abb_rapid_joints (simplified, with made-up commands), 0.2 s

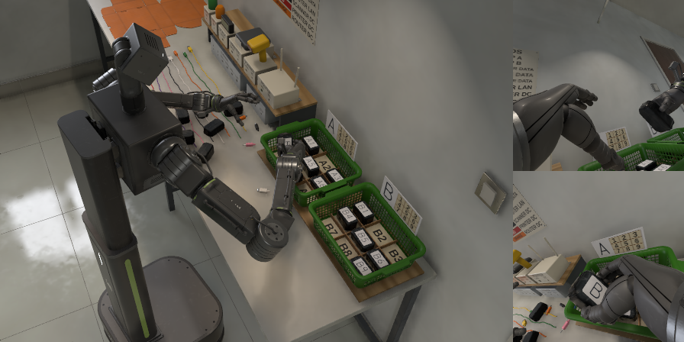R joints 33 64 -49 118 58 -24 88, 509 -140 1026, 10 90 -42, 98 -17 -14, 43, tips 13 11 105, 17 67 105, 3 67 106, -11 67 102, -23 74 92. L joints 20 44 -43 104 4 24 66, 498 64 1026, 32 -89 -32, -48 14 -87, 81, tips 13 14 101, 18 -92 103, 4 -92 104, -11 -92 101, -23 -89 84. Torso joints 780. Base. Camera -399 -1187 2370, 41 55 -73, 81 -59 1
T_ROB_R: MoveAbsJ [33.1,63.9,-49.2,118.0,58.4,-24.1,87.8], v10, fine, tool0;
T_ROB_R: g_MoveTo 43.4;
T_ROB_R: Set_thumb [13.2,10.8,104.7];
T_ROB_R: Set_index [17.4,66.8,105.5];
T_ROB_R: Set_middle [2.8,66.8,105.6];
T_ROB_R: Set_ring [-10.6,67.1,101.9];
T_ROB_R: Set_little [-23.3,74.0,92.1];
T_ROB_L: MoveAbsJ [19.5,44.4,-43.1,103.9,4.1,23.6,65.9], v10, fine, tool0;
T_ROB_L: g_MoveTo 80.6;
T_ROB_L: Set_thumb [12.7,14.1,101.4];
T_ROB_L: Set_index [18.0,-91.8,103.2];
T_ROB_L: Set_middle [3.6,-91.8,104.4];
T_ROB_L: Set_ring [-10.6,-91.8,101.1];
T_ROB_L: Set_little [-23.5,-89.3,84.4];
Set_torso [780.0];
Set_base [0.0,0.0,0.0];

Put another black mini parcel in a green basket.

T_ROB_R: MoveAbsJ [37.6,68.5,-51.9,112.2,61.1,-27.8,76.4], v400, fine, tool0;
T_ROB_R: g_MoveTo 28.6;
T_ROB_R: Set_thumb [13.2,29.5,101.7];
T_ROB_R: Set_index [17.3,56.2,104.2];
T_ROB_R: Set_middle [3.5,60.1,104.3];
T_ROB_R: Set_ring [-10.8,64.4,102.0];
T_ROB_R: Set_little [-23.2,73.9,92.2];
T_ROB_L: MoveAbsJ [19.8,48.2,-42.3,108.6,4.7,3.9,65.7], v200, fine, tool0;
T_ROB_L: g_MoveTo 80.4;
T_ROB_L: Set_thumb [12.9,10.4,102.1];
T_ROB_L: Set_index [18.0,-88.5,104.0];
T_ROB_L: Set_middle [3.6,-89.9,104.8];
T_ROB_L: Set_ring [-10.6,-91.9,101.2];
T_ROB_L: Set_little [-23.6,-89.4,84.4];
Set_base [-0.1,0.1,0.0];
